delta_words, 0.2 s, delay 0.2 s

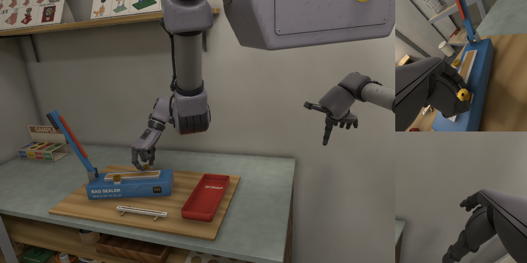R 435 398 961, 2 94 34, 68 -26 69, 96, tips 15 -12 123, 26 105 124, 5 106 125, -16 106 122, -40 102 103. L -235 467 977, 0 100 0, 76 0 65, 26, tips 15 -26 124, 22 -67 126, 5 -66 125, -12 -43 55, -28 -41 51. Base. Camera 570, -3 34 94, 100 9 0

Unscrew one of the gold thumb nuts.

R right 0 L right 2 down 1 near 1 cw 51 open 7t500503500i500496499m500496500r500502509l501503507 B500500500
